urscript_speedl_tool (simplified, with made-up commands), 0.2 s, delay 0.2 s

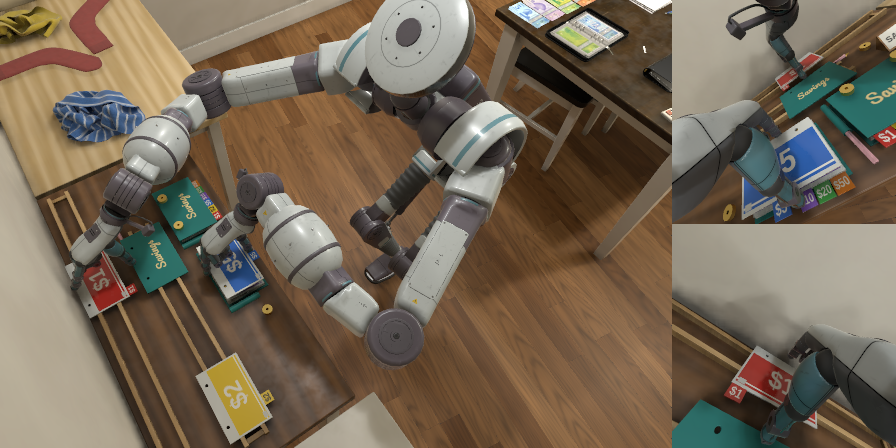R -572 1166 618, -12 99 -9, -80 -15 -58, 85, tips 21 -14 152, 21 128 153, 9 54 92. L -268 1175 665, 1 100 -3, 83 1 56, 69, tips 22 3 154, 21 -117 156, 9 -55 79. Camera 1218, 1 83 55, 100 -1 0

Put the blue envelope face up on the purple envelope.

right: speedl(in_tool([0.000, 0.000, 0.000, 0.00, 0.00, 0.00]), a=5)
right: rq_move(74)
right: set_thumb([0.000, 0.000, 0.000])
right: set_index([0.000, 0.000, 0.000])
right: set_middle([0.000, 0.000, 0.000])
left: speedl(in_tool([0.002, 0.002, 0.012, 0.00, 0.00, 0.00]), a=5)
left: rq_move(141)
left: set_thumb([0.000, 0.000, 0.000])
left: set_index([0.000, 0.000, 0.000])
left: set_middle([0.000, 0.000, 0.000])
